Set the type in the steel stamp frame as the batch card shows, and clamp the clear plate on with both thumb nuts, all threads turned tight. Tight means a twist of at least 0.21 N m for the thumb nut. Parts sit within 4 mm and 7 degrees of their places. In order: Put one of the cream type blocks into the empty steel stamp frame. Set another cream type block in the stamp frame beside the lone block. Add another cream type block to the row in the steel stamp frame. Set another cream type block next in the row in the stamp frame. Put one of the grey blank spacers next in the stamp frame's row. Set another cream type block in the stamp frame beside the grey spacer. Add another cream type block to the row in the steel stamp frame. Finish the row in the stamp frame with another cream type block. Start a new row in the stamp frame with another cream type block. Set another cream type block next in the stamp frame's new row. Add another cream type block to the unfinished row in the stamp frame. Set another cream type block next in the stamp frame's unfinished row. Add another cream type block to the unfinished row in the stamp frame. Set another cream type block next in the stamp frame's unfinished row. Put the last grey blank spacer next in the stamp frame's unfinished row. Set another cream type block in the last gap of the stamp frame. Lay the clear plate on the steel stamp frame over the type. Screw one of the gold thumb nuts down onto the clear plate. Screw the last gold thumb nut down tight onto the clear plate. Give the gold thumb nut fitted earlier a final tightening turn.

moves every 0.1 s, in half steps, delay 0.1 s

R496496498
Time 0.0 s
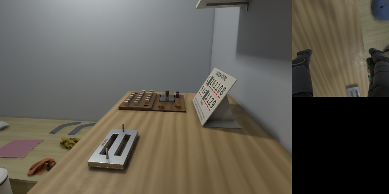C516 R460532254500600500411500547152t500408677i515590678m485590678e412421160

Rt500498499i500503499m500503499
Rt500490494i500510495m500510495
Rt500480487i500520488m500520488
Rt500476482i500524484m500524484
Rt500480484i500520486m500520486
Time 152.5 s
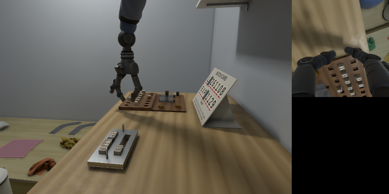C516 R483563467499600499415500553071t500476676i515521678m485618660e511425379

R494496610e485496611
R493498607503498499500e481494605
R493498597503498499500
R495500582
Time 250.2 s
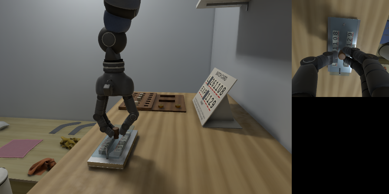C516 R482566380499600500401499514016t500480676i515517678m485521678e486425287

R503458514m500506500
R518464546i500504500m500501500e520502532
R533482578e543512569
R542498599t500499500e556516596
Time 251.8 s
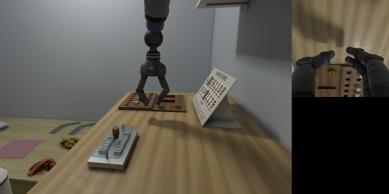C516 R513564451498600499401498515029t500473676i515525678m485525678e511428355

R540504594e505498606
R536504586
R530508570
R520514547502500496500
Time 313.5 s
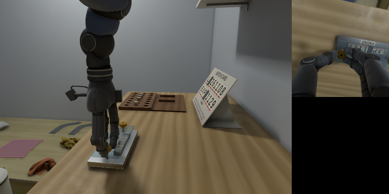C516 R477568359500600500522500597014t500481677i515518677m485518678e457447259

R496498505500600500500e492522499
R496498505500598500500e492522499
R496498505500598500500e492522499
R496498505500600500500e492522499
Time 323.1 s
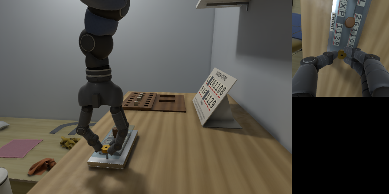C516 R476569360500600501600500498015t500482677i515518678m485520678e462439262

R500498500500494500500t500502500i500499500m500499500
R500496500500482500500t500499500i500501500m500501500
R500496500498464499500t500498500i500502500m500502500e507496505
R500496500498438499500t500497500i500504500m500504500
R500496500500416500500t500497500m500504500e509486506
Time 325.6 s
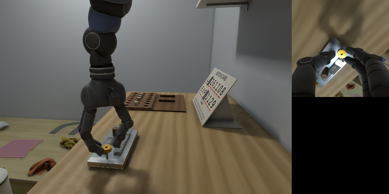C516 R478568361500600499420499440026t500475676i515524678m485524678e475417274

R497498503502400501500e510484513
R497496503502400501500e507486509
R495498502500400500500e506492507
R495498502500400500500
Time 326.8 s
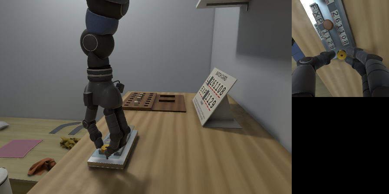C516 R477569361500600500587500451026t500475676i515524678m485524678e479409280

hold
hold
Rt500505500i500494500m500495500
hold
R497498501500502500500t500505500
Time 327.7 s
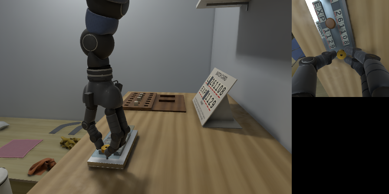C516 R477569361500600500587500451019t500479677i515520679m485521678e479409280

R498498504501532498500
R498498504501560498500i500493498m500492498e499512497
R498496504500586500500t500507498i500495499m500493498e494516489
R501496503500596500500m500492498e495520491
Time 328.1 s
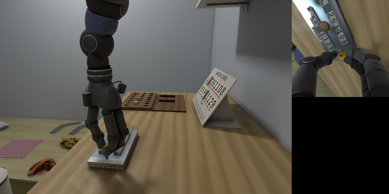C516 R477569361500600500566500425016t500481676i515518678m485521678e479410278

R501498503500598500500t500508497i500493498e492520488
R501498503500598500500m500492497e492520488
R499496502500598500500
R499496502500598500500e496516494
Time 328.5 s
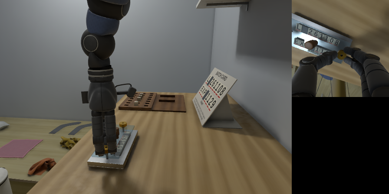C516 R477569361500600500501500400015t500481676i515518678m485520678e477413276

R499498502500598500500e492522488
R499498502500598500500e493522491
R499496502500598500500e493522491
R499496502500598500500e493522491
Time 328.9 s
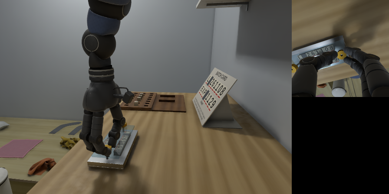C516 R478569361500600500435500424015t500481676i515518678m485520678e475417273

R499498502500598500500e493520491
R499498502500598500500e493520491
R499496502500600500500e494522489
R497496501500600500500e492520488
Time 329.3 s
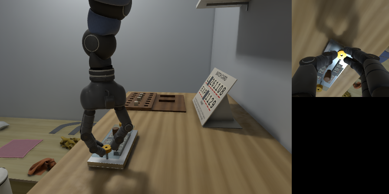C516 R478569360500600500401500485015t500481676i515518678m485520678e472421270

R497498501500600500500e490522487
R497498501500600500500
R499496502500598500500e489520489
R499496502500598500500e489526489
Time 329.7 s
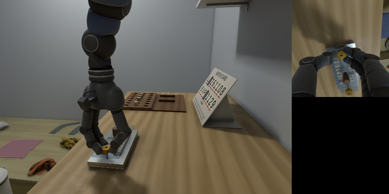C516 R478569359500600500417500555015t500481676i515517678m485519677e470424268

R497498501500598500500e487524488
R497498501500598500500e488524493
R497498503500598500500e490522494
R497496503498598499500e491524490
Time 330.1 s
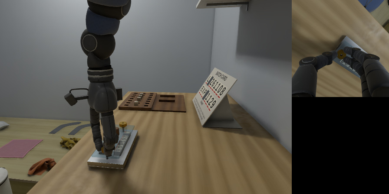C516 R477569359500600500473500596015t500481676i515517678m485519677e467429265

R497498503498598499500e493524495
R497498503500598500500e491520494
R498496504500596500500e490524494
R498498504500596500500
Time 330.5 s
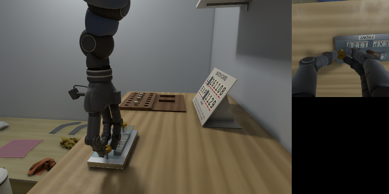C516 R477569359500600500543500590015t500481676i515517678m485519677e464433263

R497498503500598500500e491520494
R497498503500598500500e491522496
R498498504500598500500e491524496
R498498504500586500500e493520497
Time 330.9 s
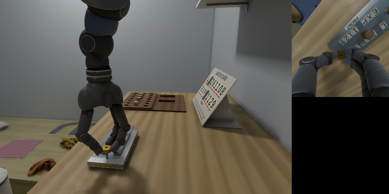C516 R476569360500600501591500541015t500480676i515517678m485519677e462437262

R498498504500568500500e496518500
R498498504500544500500
R497496501500520500500
hold
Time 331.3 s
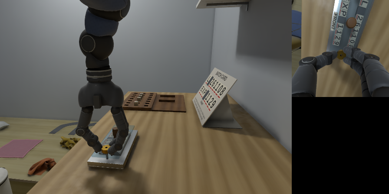C516 R476569360500600501600500498015t500480676i515517678m485519677e461439261

hold
Rt500506498i500496498m500495499
R497498501498496499500t500502499i500499499m500498499
R497496501498482499500t500499500i500501500m500501500e505502504
R497496501500466500500t500498500i500502500m500502500
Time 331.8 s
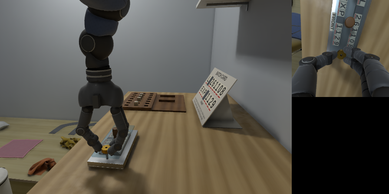C516 R476569360500600500600500501016t500480676i515518678m485519677e462439262

R500496500500440500500t500497500i500503500m500503500e504490502
R501494498500416500500t500497500m500503500e507484505
R500494500500404500500e509482506
R500496500500400500500m500500499e510480506
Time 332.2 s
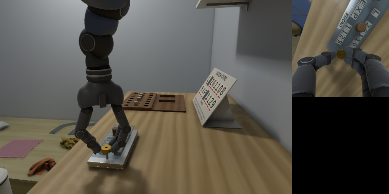C516 R477568360500600500588500547023t500477676i515522678m485522678e463436262

R500496500500400500500m500499500e511480509
R500496500500400500500i500502500m500500501e510484508
R502498501500400500500t500499500m500501501e510484506
R502498501500398500500e513480510
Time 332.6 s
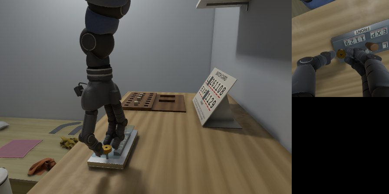C516 R477568359500600500534500594024t500476676i515522678m485523678e465431264

R501498503500400500500e514482512
R501498503500400500500e513484510
R501498503500400500500e513486512
R501498503500400500500
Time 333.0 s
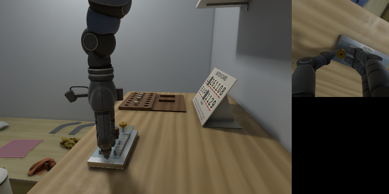C516 R478568359499600500462500592026t500475676i515523678m485523678e468427266

R501498503500400500500e516482513
R500496504500400500500
R500496506501400498500e513486512
R498498504501398498500e511486511
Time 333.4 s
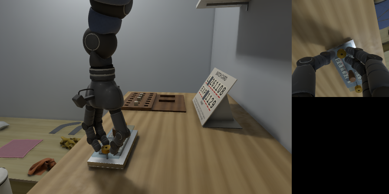C516 R478568360499600500410500543026t500475676i515523678m485523678e471422269

R498498504500400500500e509490510
R498498504500400500500
R498498506500400500500e512484513
R497498503500400500500e512486513
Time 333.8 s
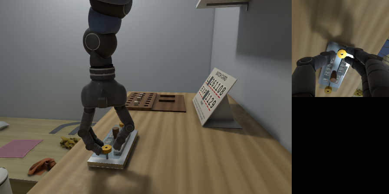C516 R478568360500600500404500471026t500475676i515523678m485523678e474419272

R496496505500400500500e512488513
R495496502500400500500e509484510
R495500502500400500500
R495498502500400500500e510486513
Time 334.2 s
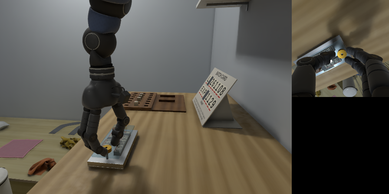C516 R478568361500600499448500414026t500475676i515524678m485523678e476415275

R495496502500400500500
R495498502502400501500e507486509
R496498500502400501500e505490509
R496500500500400500500e506490507
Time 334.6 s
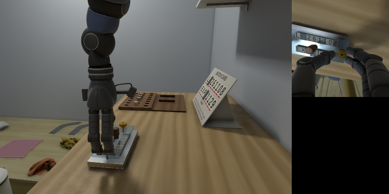C516 R477568361500600500519500402026t500475676i515524678m485523678e478412277

R496500500500400500500
R496500498500406500500e511486515
R498500499500422500500
R497500501500446500500e503498503
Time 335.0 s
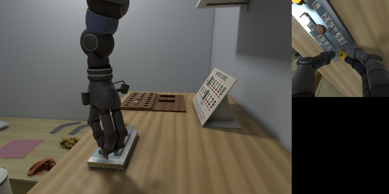C516 R477569361500600500578500437026t500475676i515524678m485523678e479409280

R497498501500472500500
R497498501
hold
hold
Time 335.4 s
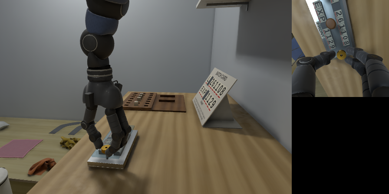C516 R477569361500600500588500452026t500475676i515524678m485523678e479409280

R497498501500502500500t500504501i500495500m500495500
hold
R498498499500502500500t500504500i500495500m500495500
R497496501500502500500t500506500i500499500m500500499
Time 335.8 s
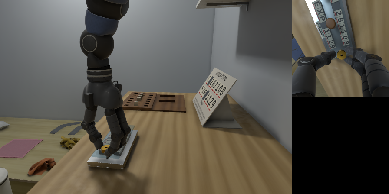C516 R477569361500600500587500451020t500478677i515520678m485522679e479409280

R497498501500502500500t500503499i500498499m500497499
R497498501500504500500t500506498i500496498m500494498
R499498502500516500500t500506497i500493498m500492498
R499498502500532500500i500494498
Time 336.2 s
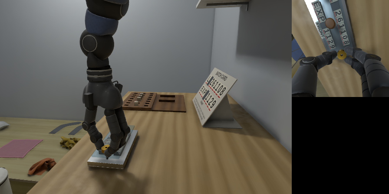C516 R476569361500600500586500449018t500480677i515520678m485521678e479409280

R499496502500558500500t500507497e495512491
R499496502500584500500e492520488
R499496502500596500500e492520488
R501496503498598499500t500508497i500494498m500493498e494518489
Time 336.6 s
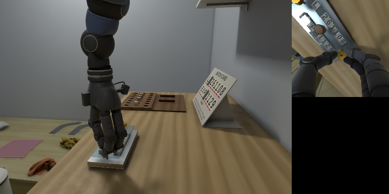C516 R477569361500600500552500415016t500481676i515518678m485520678e478412277

R501496503498600499500t500509497i500493498m500492497
R501496503500600500500e493520491
R499496502500600500500e489520485
R500496500500600500500e493520491
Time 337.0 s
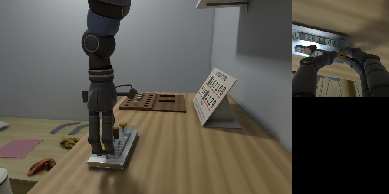C516 R477569361500600500483500402015t500481676i515518678m485520678e476415275

R500498500498600499500e496518494
R500496500498600499500e493522491
R500496500500598500500
R500498500500598500500e492520488
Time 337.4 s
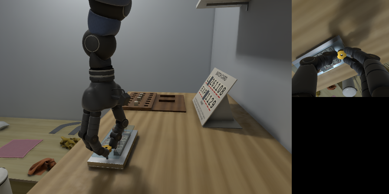C516 R478569361500600500421500438015t500481676i515518678m485519678e474418272

R498496499500600500500e490522487
R498496499500600500500e490520487
R498496499498600499500e491522490
R498496499498600499500e491522490
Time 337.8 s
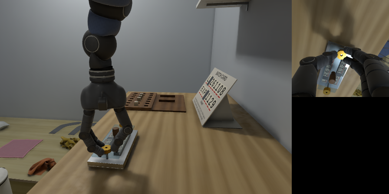C516 R478569360500600500400500506015t500481676i515518678m485519678e471422269

R498498499500600500500e487520488
R497496501500600500500e489520489
R497496501500600500500e489520489
R497496501500600500500e486524488
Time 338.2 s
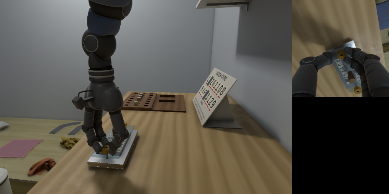C516 R478569359500600500430500571015t500481676i515518678m485519677e468426267

R497496501500600500500e488522493
R496498500498600499500e491522490
R497496503498600499500e491524490
R497496503500600500500e489522491
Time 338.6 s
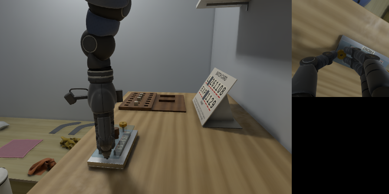C516 R477569359500600500495500600015t500481676i515518678m485519677e466431264

R497496503500598500500e490520492
R497496503500580500500e492516493
R497496503500558500500
R499496502500532500500
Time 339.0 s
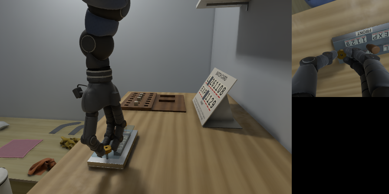C516 R477569359500600500555500583015t500481676i515518678m485519677e464434263

R499496502t500507497i500495498m500495499e498506499
Rm500496499e499506502
Rm500495499
Rt500505498i500497498m500497499
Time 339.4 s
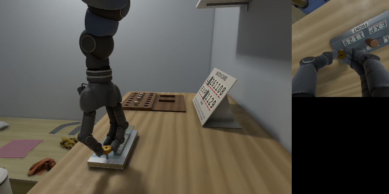C516 R477569359500600500562500578015t500480676i515518678m485519678e464434263

Rt500502500i500499500m500499500
R499496502500498500500t500499500i500501500m500501500
R497496501500486500500t500498500i500502500m500502500
R497496501500470500500t500497500i500503500m500504500e504496506
R499496502500442500500t500497500i500503500m500504500e506494507
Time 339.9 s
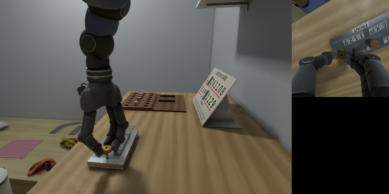C516 R477569359500600500557500582019t500478677i515520678m485521678e464433263

R500496500500416500500e509488510
R500496500500404500500i500502500m500501500e511482509
R502494501500402500500t500499500e512484513
R503494503500402500500
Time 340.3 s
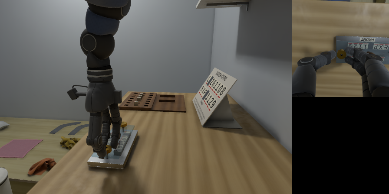C516 R477568359499600500500500600025t500476677i515523678m485524678e466430264

R501498503500402500500i500501500e515480510
R501498503500402500500e513484510
R501498503500402500500e513488512
R499498502500402500500
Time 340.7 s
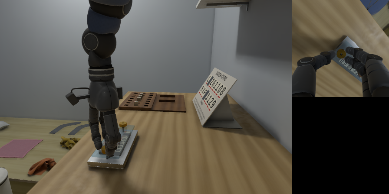C516 R478568360499600500434500575026t500475677i515524678m485524678e469426267

R498498504500402500500e514484514
R500496506500402500500
R500498506500402500500
R498498504500402500500e509490510
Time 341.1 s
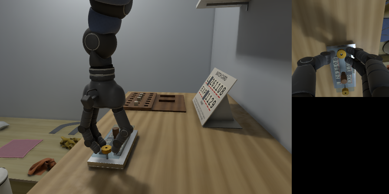C516 R478568360499600499401500513026t500475677i515524678m485524678e473420271

R498498506502402501500
R497496503502402501500e506492507
R495496502501402498500
R497498503501402498500e509490510
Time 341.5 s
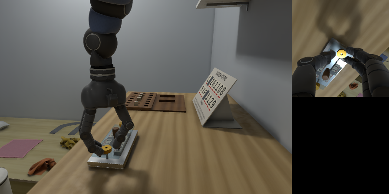C516 R478568361500600499416499445026t500475677i515524678m485524678e474418273

R495500502500402500500
R496498505502402501500e510486513
R495500502500402500500e510488513
R496500500500402500500e507492509
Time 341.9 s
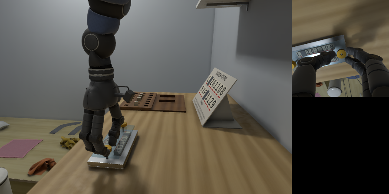C516 R477568361500600500473500404026t500475677i515524678m485524678e476415275

R495500502500406500500
R497498501500424500500e506490507
R497500501500446500500
R497500501500472500500
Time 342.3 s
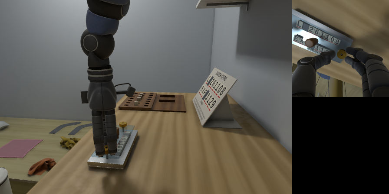C516 R477569361500600500534499406026t500475677i515524678m485524678e478412277

R497498501
hold
hold
Rt500506500i500495500m500495500
